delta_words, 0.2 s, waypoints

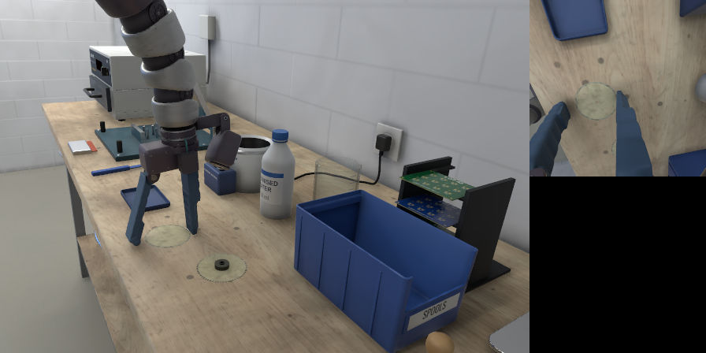R -136 404 731, 6 100 4, 85 -8 52, 100. Camera 416, 2 37 93, 100 -4 0

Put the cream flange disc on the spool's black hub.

R left 28 down 2 near 18 tipnear 1
